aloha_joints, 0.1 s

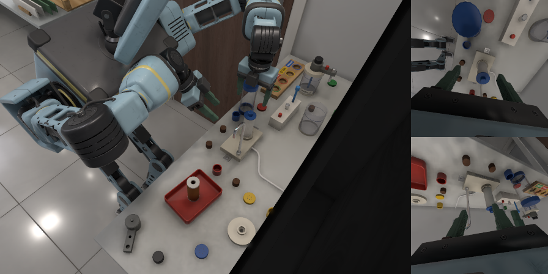R joints 150 9 -92 121 -106 74 -91, 411 88 176, 56 32 -76, -50 87 0, 56. L joints -26 136 75 105 115 -92 -29, 478 211 175, -1 -1 -100, 100 3 -1, 82. Torso joints 345. Base. Camera 728 -444 821, -34 52 -78, 82 57 2
[-0.459, 2.378, 1.316, 1.841, 2.003, -1.605, -0.506, 0.74, 2.613, 0.159, -1.601, 2.118, -1.846, 1.293, -1.582, 0.51, 0.345, 0.000, 0.000, 0.000]

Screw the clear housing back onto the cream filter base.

[-0.402, 2.341, 1.251, 1.874, 2.027, -1.585, -0.069, 0.74, 2.612, 0.159, -1.602, 2.118, -1.847, 1.293, -1.582, 0.51, 0.345, 0.000, 0.000, 0.000]
